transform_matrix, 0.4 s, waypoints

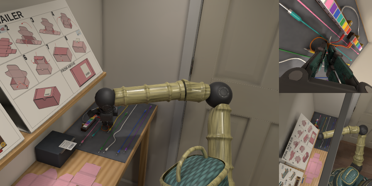R 686 -183 39, 38 -36 -85, 63 -58 52, 6. Base. Camera -118 454 763, 60 -64 -48, -70 -71 6
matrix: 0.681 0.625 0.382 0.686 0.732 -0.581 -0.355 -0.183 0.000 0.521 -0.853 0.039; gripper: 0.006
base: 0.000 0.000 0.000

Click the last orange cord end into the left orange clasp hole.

matrix: 0.878 0.368 0.307 0.706 0.479 -0.675 -0.561 -0.185 0.001 0.639 -0.769 0.037; gripper: 0.000
